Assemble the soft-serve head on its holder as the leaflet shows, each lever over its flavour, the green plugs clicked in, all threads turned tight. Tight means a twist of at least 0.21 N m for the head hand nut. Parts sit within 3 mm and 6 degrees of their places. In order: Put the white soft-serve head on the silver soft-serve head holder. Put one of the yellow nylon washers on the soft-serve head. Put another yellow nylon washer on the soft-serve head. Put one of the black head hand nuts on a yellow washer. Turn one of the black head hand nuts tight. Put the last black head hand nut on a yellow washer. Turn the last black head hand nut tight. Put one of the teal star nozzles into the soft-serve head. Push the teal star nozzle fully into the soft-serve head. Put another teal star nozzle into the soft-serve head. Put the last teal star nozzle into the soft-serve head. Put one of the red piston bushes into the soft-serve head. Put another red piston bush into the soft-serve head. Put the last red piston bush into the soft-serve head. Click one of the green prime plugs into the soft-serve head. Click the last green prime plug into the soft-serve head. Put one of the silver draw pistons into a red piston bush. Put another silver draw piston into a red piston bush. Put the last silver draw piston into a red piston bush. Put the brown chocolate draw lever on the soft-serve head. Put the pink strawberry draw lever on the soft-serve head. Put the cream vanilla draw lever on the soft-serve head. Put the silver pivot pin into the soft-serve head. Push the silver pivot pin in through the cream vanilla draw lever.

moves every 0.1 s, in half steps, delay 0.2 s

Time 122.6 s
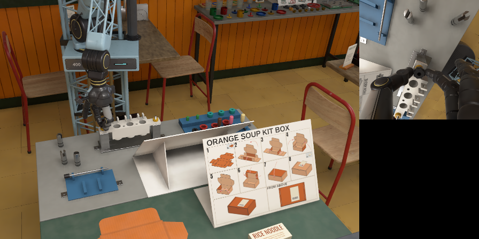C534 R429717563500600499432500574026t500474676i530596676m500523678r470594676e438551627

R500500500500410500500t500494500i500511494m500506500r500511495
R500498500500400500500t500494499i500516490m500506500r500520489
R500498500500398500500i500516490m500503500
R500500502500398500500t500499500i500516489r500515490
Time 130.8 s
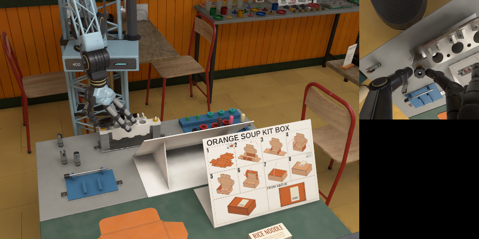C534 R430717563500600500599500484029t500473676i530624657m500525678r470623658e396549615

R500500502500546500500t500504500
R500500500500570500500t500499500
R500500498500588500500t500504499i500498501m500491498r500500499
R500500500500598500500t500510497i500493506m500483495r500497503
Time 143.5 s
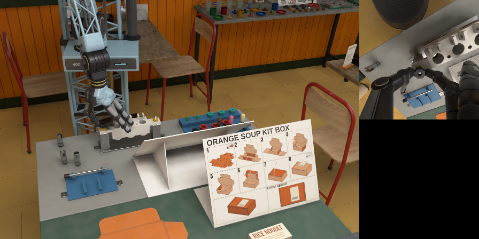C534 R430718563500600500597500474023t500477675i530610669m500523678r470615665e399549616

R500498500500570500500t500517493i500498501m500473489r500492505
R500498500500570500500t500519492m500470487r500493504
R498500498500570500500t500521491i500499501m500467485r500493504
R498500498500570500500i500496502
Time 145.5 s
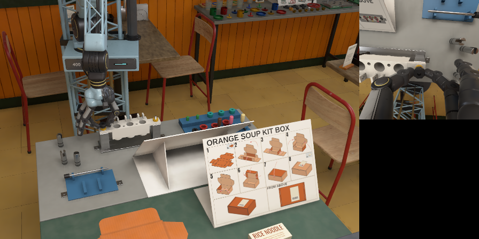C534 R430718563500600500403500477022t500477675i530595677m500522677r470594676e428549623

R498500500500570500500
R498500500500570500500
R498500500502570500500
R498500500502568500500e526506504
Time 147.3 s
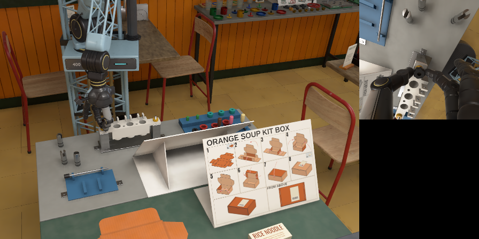C534 R430718563500600500435500576026t500475675i530595677m500524678r470594676e440551626

R500500502500412500500t500495500i500510495m500505500r500510495
R500500502500402500500t500494500i500517491m500505500r500517491
R500500500498400500500t500495500i500521487r500517490
R500498500498402500500t500501500i500522484m500498500r500522485
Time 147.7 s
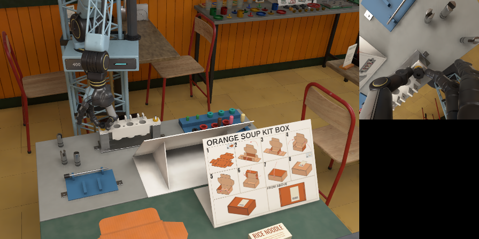C534 R430718563500600500404500529032t500471676i530599674m500527678r470599674e432550624

R500498500500408500500t500504500i500515488m500496500
R500500500500420500500
R500500500500442500500t500504500m500496500
R500498502500464500500t500504500m500496500
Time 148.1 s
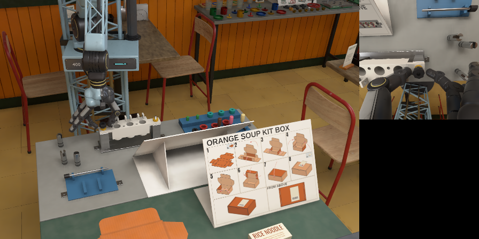C534 R430718563500600500409500459032t500471676i530623658m500526678r470623659e424549622

R500498500500484500500t500504500m500496500
Rt500501500m500496500
Rt500507498i500497502m500489496r500500499
Rt500516494i500493506m500477490r500497502
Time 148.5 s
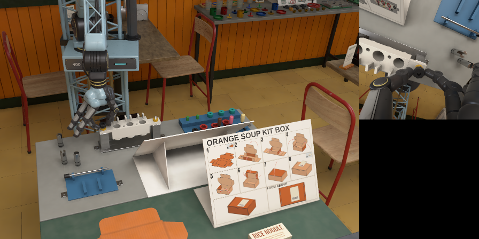C534 R430718563500600500421499438026t500474676i530625657m500523678r470623659e423548622

R500500500500502500500t500523490i500493506m500468484r500494505
R500500500500514500500t500522491i500492506m500469485r500494505
R500498500500528498500t500522491i500492506m500468485r500495504
R500498500500546498500i500492506r500495503
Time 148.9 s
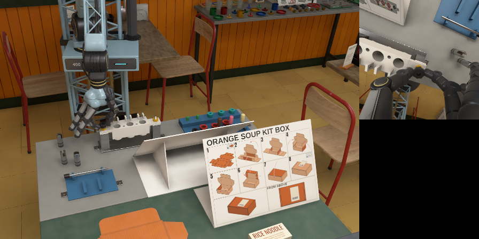C534 R430718563500600500420499440022t500476675i530618662m500521677r470615665e423548622

R498498500500562500500i500492505r500496503
R500498500500570500500i500492505
R500500500500572500500i500492505r500496502
R500500500500572500500i500492505r500498501
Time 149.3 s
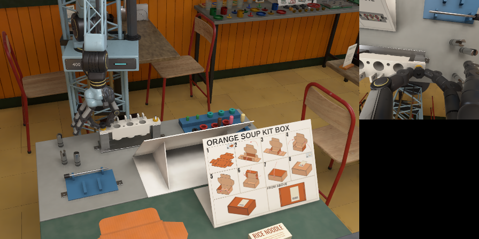C534 R430718563500600500403500474021t500476675i530608669m500521677r470610669e427549623

R500500500500572500500i500492504
R498500500500572500500r500496502
R498500498502572500500
R498500498502570500500i500497501r500495503
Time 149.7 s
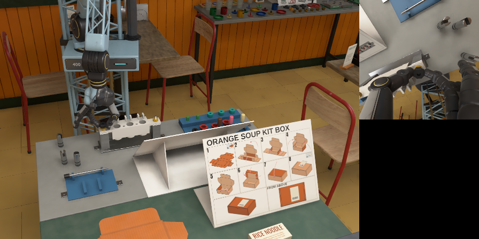C534 R430718563500600499404500528022t500476675i530599675m500520677r470607671e434550625

R498500498500568500500r500495502
R498500500500554500500
R498500500500538500500
R500500500500496500500r500496502
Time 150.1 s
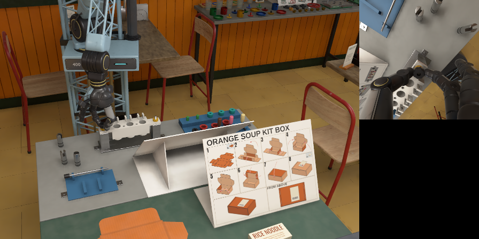C534 R430718563500600500430500571022t500476675i530595676m500521677r470600674e440552626

hold
hold
hold
hold
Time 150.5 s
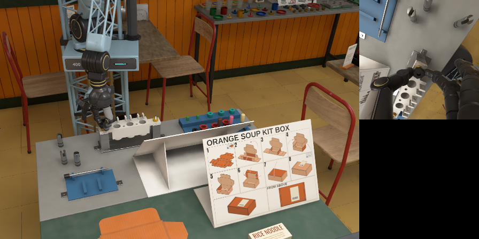C534 R430718563500600500431500572021t500476675i530595676m500521677r470596676e440552626

R498500500500504500500
R498500500500508500500
R498500500500514500500
R500500500500520500500
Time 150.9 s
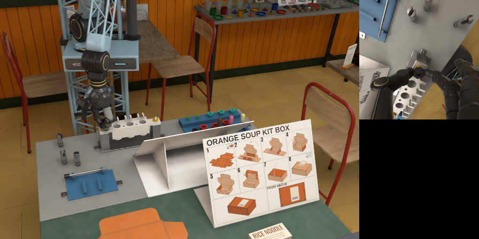C534 R430718563500600500432500574022t500476675i530595676m500521677r470595676e441552626

R500500500500518500500
R498500500500512500500
hold
hold
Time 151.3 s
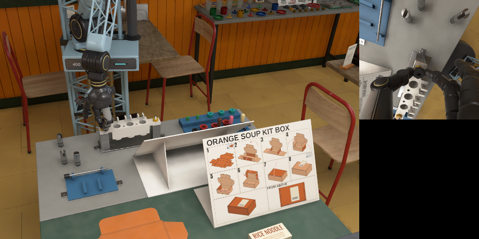C534 R430718563500600500441500581022t500476675i530595676m500521677r470595676e442552626

Rt500516494m500475490
Rt500506498m500491497
Rt500499500m500500501
Rm500501500
hold
Rt500500499m500500499
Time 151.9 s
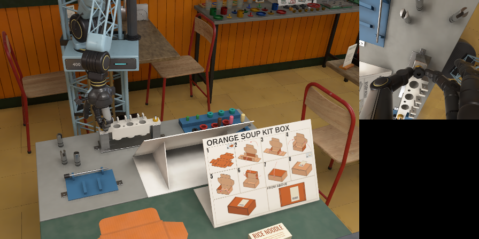C534 R430718563500600500442500581025t500474675i530595676m500522678r470595676e442552627

Rt500498500m500502500
R500500500t500496500m500504500
hold
Ri500502499r500502499
R500496500t500499500i500514492m500502500r500515492
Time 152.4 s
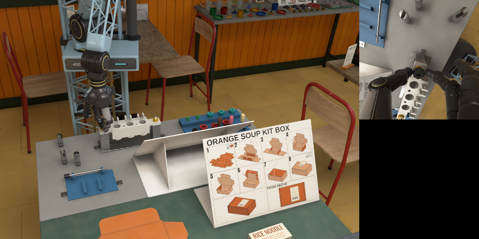C534 R430718563500600500442500582032t500470675i530595676m500526678r470595676e442552626

R502476500i500520489r500520488
R510458504500498500500t500501501i500526483r500526482
R544458515500490500500t500502500i500517488m500497500r500517488
R579472524500480500500t500500501i500510492m500500501r500510492
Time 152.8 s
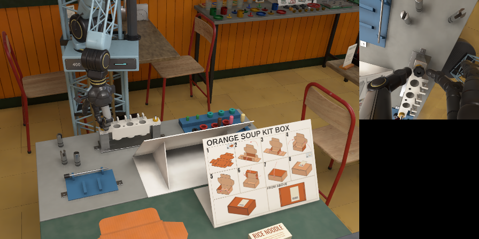C534 R431713563500600500442500581035t500470675i530615665m500528678r470614665e441550631

R599488527500476500500r500503497
R603498530500474500500m500501500
R605502530500474500500r500503497
R607502531500474498500t500501500r500503497
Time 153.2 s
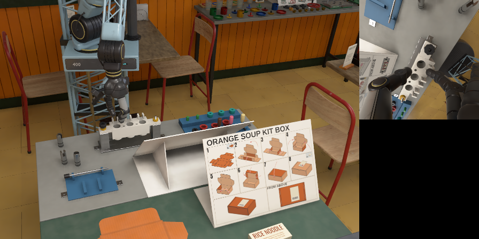C534 R450709569500600500429500571035t500470676i530625657m500527678r470622660e446548640

R605502530500474498500
R603504530500474500500
R605502530500474500500
R607502531500474498500r500503497
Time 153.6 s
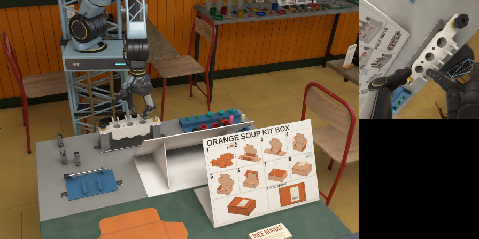C534 R472710575499600500417500556034t500470676i530625657m500527678r470621660e453550645

R605502530500474498500
R605502530500474498500
R605500530500474498500r500503497
R603502530500474498500
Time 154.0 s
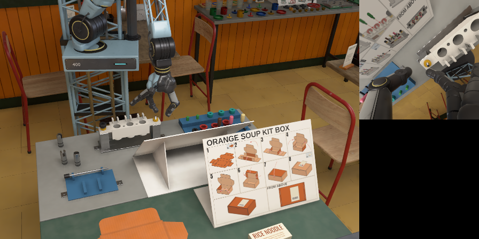C534 R496710582499600500408500538034t500470676i530625657m500527678r470620661e461553650

R603508530500474498500r500503497
R601516530500476498500r500503497
R583538523500480498500r500503497
R562560518500484498500r500503497
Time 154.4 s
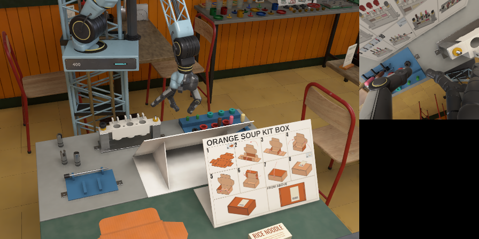C534 R518712589500600500402500520034t500470676i530625657m500527678r470618663e470558653

R537578510
R516582504498496498500r500505496
R502568500r500506495
R496546497r500505496
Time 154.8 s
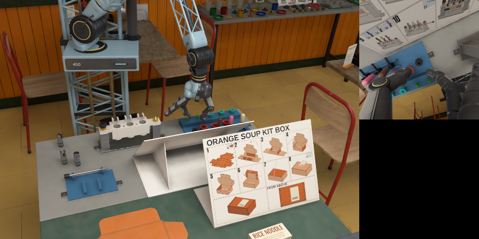C534 R527728592499600500401499512034t500470676i530625657m500527678r470616664e481568649

R496526499r500505496
R498512500r500505496
Rr500505496
hold
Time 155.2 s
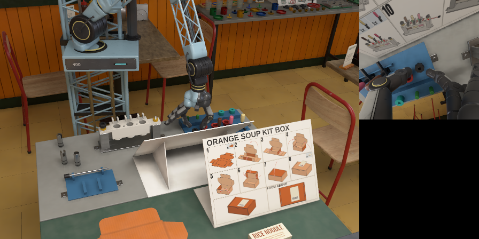C534 R527735592500600500401500512034t500470676i530625657m500527678r470621660e484572646

R498500500
Rr500502498
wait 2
R499506504
R499514506
R499520506
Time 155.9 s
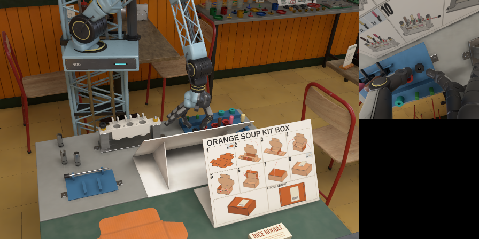C534 R527735592500600500401500512034t500470676i530625657m500527678r470623659e484572646

R499524504
R500526502
R500524500
R498514498
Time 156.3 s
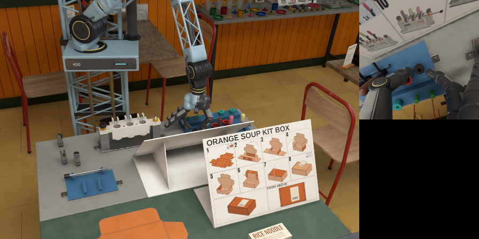C534 R527740593500600500401500512034t500470676i530625657m500527678r470623659e486575644

R498504500
Rt500504500m500497501r500502498
R498504500502502502500t500505500m500496501
Rt500506500
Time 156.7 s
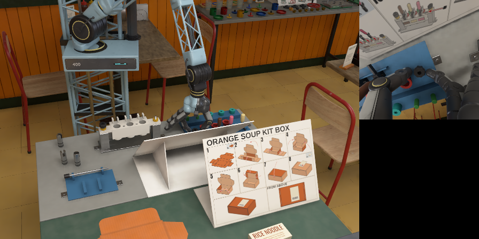C534 R527742593501600500401501512033t500471676i530625657m500527678r470623659e487576644

Rt500506500m500495500
Rt500506500m500494500
Rt500501499m500498499
Rt500504498i500498502m500493497r500501499
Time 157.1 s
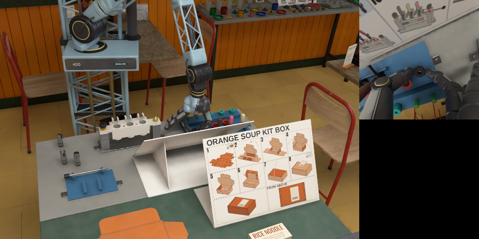C534 R527742592500600500401500513025t500476676i530625657m500524679r470622659e487576644

Rt500507497i500494505m500487495r500497502
Rt500510497i500493506m500484495r500493505
Ri500493506m500485495r500492506
R498492502i500492506r500495504
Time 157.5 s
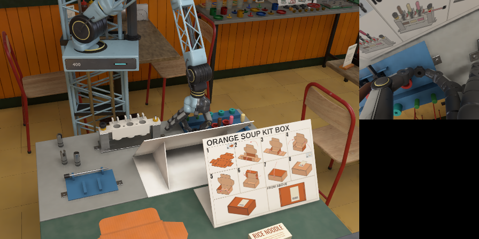C534 R527742592500600500401500513023t500476675i530620661m500523677r470616665e487576644

R498470502i500492506r500498501
R498440500500498500500i500492506
R494414499500496500500i500492505r500499500
R486406498500488500500i500495503r500495503
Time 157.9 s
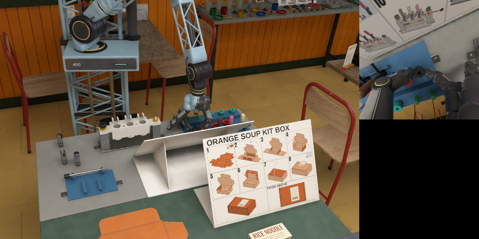C534 R527735593500600500401500512022t500477676i530611668m500522678r470608670e484572646

R474412496500476500500r500493504
R465430493500468500500i500496502r500493504
R461452492500466502500
R463468492500464502500i500495503m500486496r500496502
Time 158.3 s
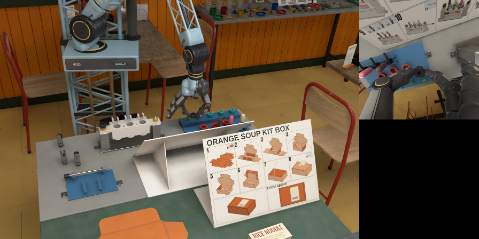C534 R522717591501600500400501497022t500477676i530605671m500522678r470603673e472560650

R461478492502464502500i500495502
R459484492502466500500
R461488492500466500500m500486495r500497501
R461492492500464500500i500496502
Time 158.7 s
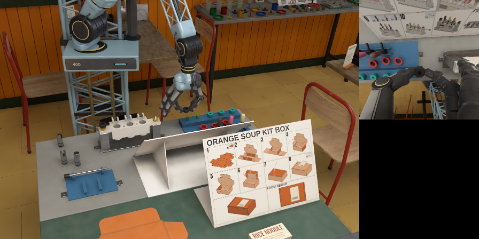C534 R514712590500600500405500470022t500477676i530599675m500523678r470599675e463555648

R461494492500464500500
R459496492500466500500r500498501
R461494492500466500500
R460496494500464502500
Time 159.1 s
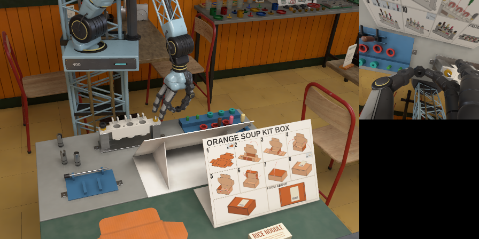C534 R505710588501600500416500446022t500477676i530595676m500523678r470596676e456552645

R461496492500464500500
R461496492500466500500
R459496492500466500500
R461496492500464500500
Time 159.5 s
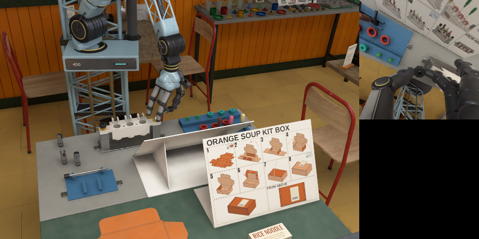C534 R496710586500600500433500426022t500477676i530595677m500523678r470595676e450549642

R461496492500464500500
R458496494500466500500
R460496494500466500500
R461496492500466502500
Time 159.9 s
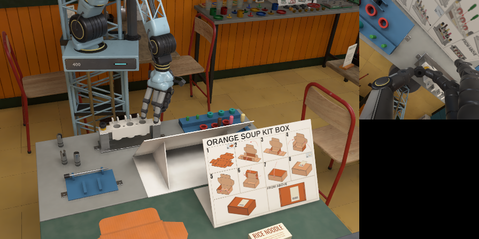C534 R488709584501600500456500410022t500477676i530595677m500523678r470595676e443547639

R461496490500466502500
R469504493500472500500
R478516497500482500500
R490518498502490500500
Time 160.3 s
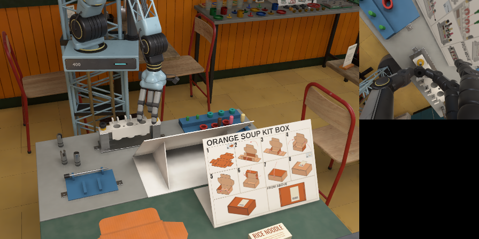C534 R480709583500600500479500402022t500477676i530595677m500523678r470595676e437546637

R498512500
R498504500
R500502500
hold
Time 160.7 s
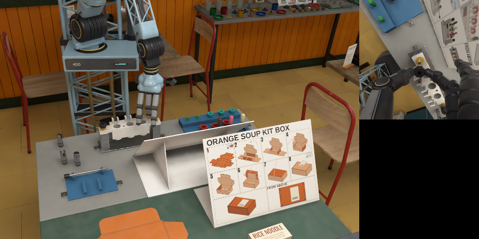C534 R479711583500600501483501401022t500477676i530595677m500523678r470595676e438547635

hold
hold
R500498500498500500500
R500500500
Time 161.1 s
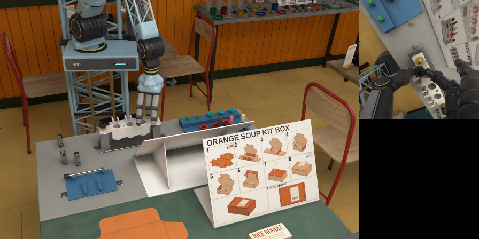C534 R479712582500600501483501401022t500477676i530595677m500523678r470595676e438547635

hold
hold
hold
R502498500
R506500499
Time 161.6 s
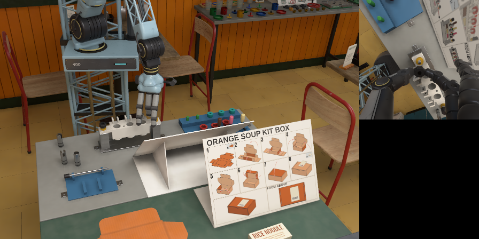C534 R479712582500600500483500401022t500477676i530595677m500523678r470595676e438547635

R510500500
R510500500498500502500
R510500500
R512500500
